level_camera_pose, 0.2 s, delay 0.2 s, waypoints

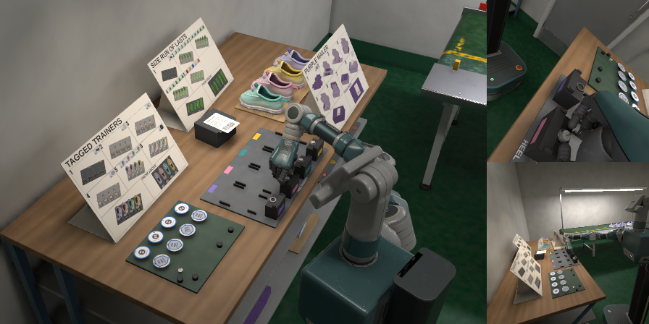R 147 1237 1371, 0 100 1, -48 1 -88, 12, tips 18 28 106, 17 66 108, 7 44 74, -9 40 66, -21 39 59. Base. Camera 2115, 0 65 76, 100 0 0
R537809593500600501452501412012t500500500i500500500m500500500r500500500l500500500 B500500500

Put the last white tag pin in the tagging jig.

R529799583499600500452500412014t500498500i500502500
